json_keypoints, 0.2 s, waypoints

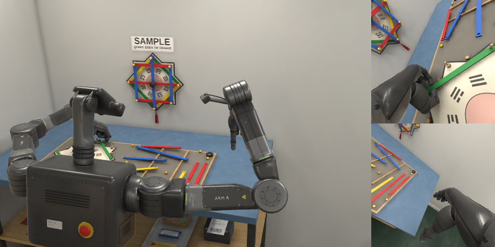R 365 -413 277, 0 0 -100, 100 0 0, 96, tips 15 -12 123, 21 106 124, 4 106 125, -13 107 122, -28 104 102. L 706 298 16, 3 3 -100, -67 74 0, 3, tips 18 -33 106, 18 -58 108, 6 -44 64, -10 -42 58, -22 -41 52. Base. Camera -836 -599 853, 88 27 -39, 28 -96 -3
{"right": {"points": [365.5, -412.7, 397.0, 307.3, -412.6, 277.1, 423.3, -412.6, 276.9], "thumb": [15.0, -12.0, 123.1], "index": [21.1, 105.6, 124.2], "middle": [4.0, 106.2, 125.3], "ring": [-12.5, 106.7, 121.6], "little": [-28.1, 104.4, 102.2]}, "left": {"points": [702.4, 294.8, 136.2, 698.6, 306.6, 16.3, 714.0, 289.6, 16.4], "thumb": [18.0, -33.5, 106.1], "index": [18.5, -58.3, 108.1], "middle": [6.2, -44.5, 64.0], "ring": [-9.9, -41.6, 57.8], "little": [-21.8, -40.9, 52.4]}, "base": [0.0, 0.0, 0.000]}

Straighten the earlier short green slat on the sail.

{"right": {"points": [365.3, -412.7, 397.1, 307.3, -412.5, 277.2, 423.3, -412.5, 277.1]}, "left": {"points": [698.8, 292.1, 141.8, 699.2, 306.2, 22.2, 712.6, 291.4, 22.2], "thumb": [17.7, -36.8, 104.0], "index": [19.3, -53.5, 105.9], "middle": [6.3, -44.6, 64.0], "ring": [-9.9, -41.7, 57.6], "little": [-21.5, -40.9, 52.4]}, "base": [-0.1, -0.1, 0.000]}
